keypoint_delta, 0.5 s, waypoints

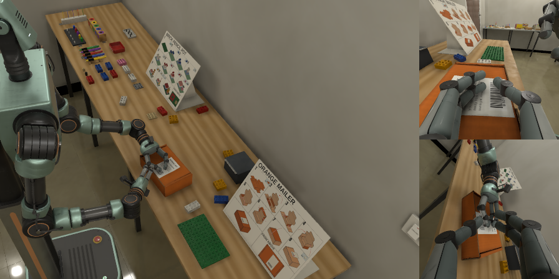R -196 1241 1076, 8 27 96, 51 -84 19, 20, tips 0 -19 145, 12 18 147, -12 18 147. L -133 1306 1169, 58 27 -77, -80 1 -60, 12, tips 0 16 145, 12 -14 147, -12 -12 146. Base. Camera 2158, 4 69 72, 100 -6 0

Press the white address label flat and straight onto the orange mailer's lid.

R500500500t500500500i500500500m500500500 L479504464501501502494502497t500500500i500501500m500503499 B500500500
